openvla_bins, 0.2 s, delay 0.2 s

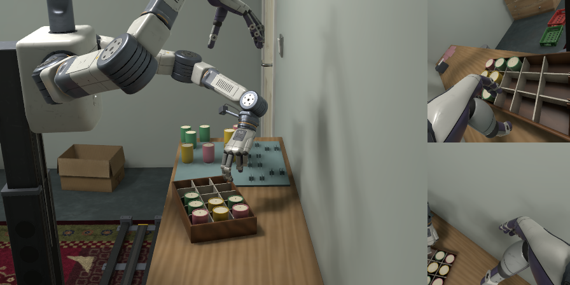R 52 -246 1355, 2 94 34, 100 -4 5, 96, tips 15 -12 123, 21 106 124, 4 106 125, -13 107 122, -28 104 102. L 64 94 1693, 3 94 34, 51 -30 80, 60, tips 15 -9 124, 24 -84 126, 7 -84 125, -10 -41 64, -21 -39 58. Base. Camera 786, -2 -94 -34

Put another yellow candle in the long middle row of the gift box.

128 128 128 128 128 128 255 128 128 128 128 128 128 128 128 128 128 128 128 128 128 128 128 115 163 129 129 130 160 128 128 128 128 128 128 128 128 128 128 129 128 128 128 128 128 128 128
